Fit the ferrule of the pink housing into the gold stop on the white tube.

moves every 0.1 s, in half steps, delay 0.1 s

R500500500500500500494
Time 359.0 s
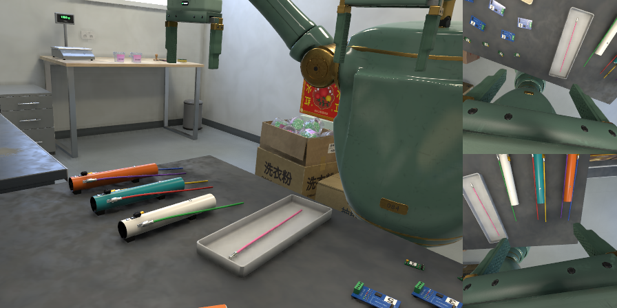C517 R477517452500600500422500563110e504462519 L553508396500600500422499562110e618467368

R509506495
R522516488500500500487
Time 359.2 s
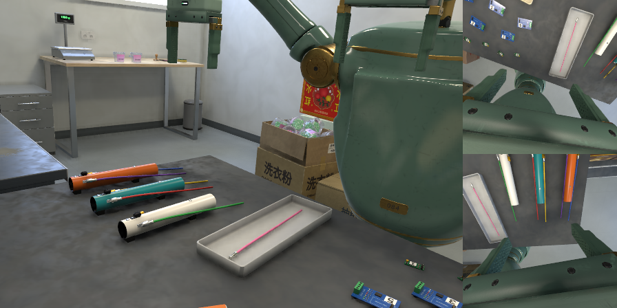C517 R478517452500600500422500563104e504462519 L553508396500600500422500562110e618467368

R543534476e487510491 L502498501
R563550464500498500486e481514483
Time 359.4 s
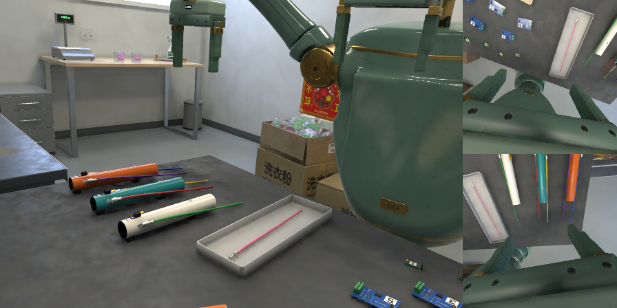C517 R484522448500600500422500563078e503462518 L553508396500600500422500562110e618467368

R575560456e483506469
R580566453499498498485e480508458
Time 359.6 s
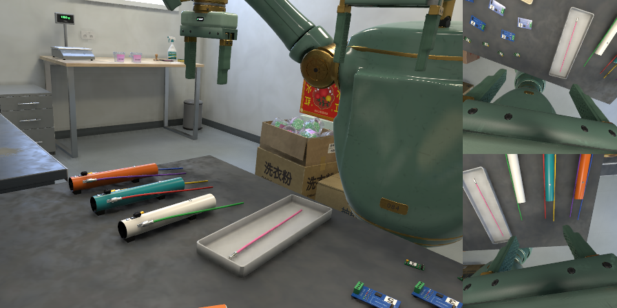C517 R489527445499600500422499562077e501463515 L553508396500600500422500562110e618467368

R580566451e478510450
R580566451498498499484e476516442
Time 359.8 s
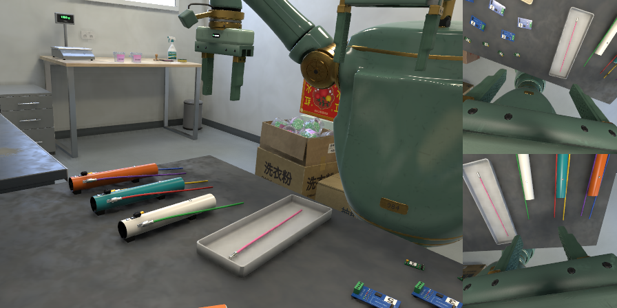C517 R497534439500600501421499562062e499464509 L553508396500600500422500562110e618467368

R580568453e470526436
R581570455499498498488e465540427
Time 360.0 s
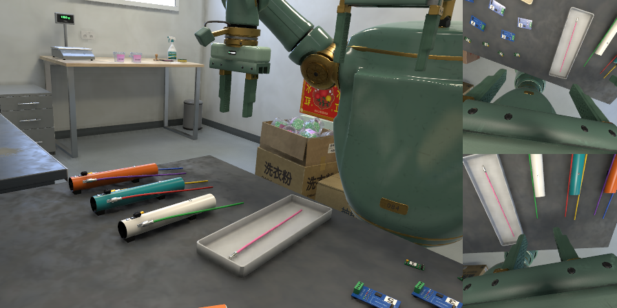C517 R505541434499600500421499561046e497466503 L553508396500600500422500562110e618467368

R577574456e464550421
R573578457498498499497e467558418
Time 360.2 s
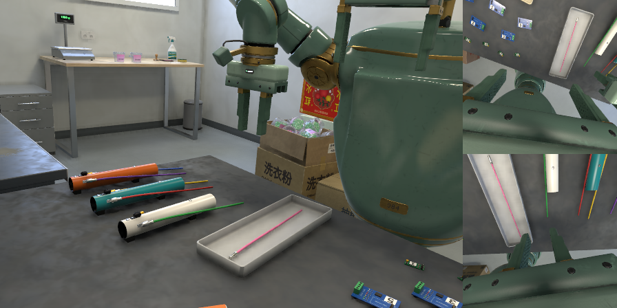C517 R513549430500600501421499561034e493470494 L553508396500600500422500562110e618467368

R568584460e476556415
R561590464498498499496e489550414
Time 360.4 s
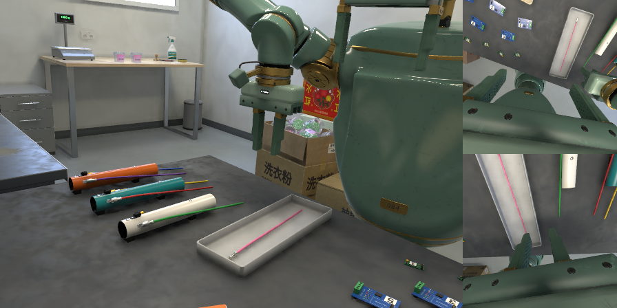C517 R520558425499600501421499561031e491476484 L553508396500600500422500562110e618467368

R550590470e497546420
R539592477e492558434
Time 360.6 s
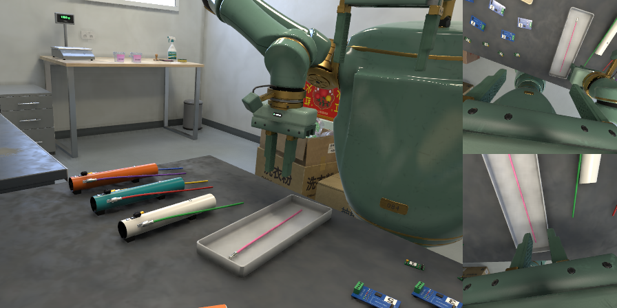C517 R526567422500600501420499560027e490481476 L553508396500600500422500562110e618467368

R527576484e486566456
R516550491498498499500e485560477
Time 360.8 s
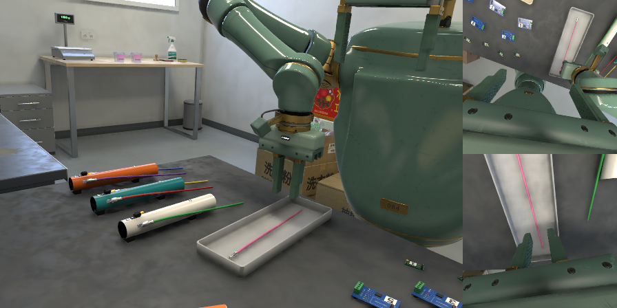C517 R529577420500600501420499560027e489488470 L553508396500600500422500562110e618467368

R509526495e490540493
hold
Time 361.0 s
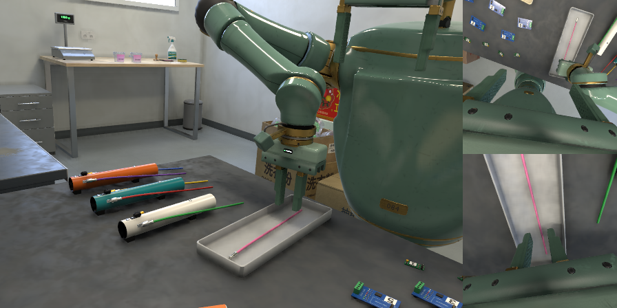C517 R529579420500600500420500560027e488492469 L553508396500600500422500562110e618468368

R502500499
hold
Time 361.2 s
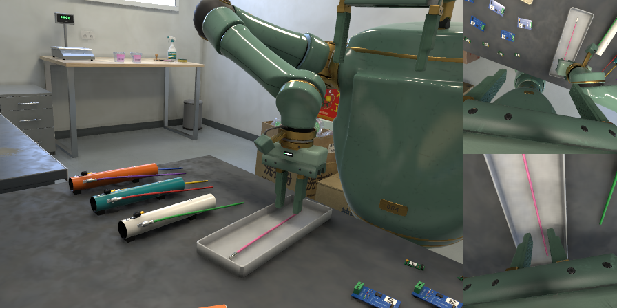C517 R530579419500600500420500560027e488493469 L553508396500600500422499562110e618467368

R500500500500500500494
R500506500
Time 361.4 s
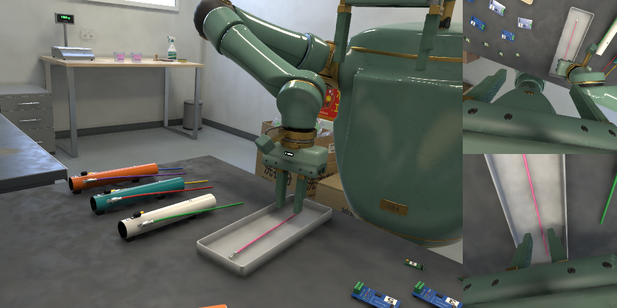C517 R530579419500600500420500560021e488493469 L553508396500600500422500562110e618467368

R499514502500502500494
R499522504
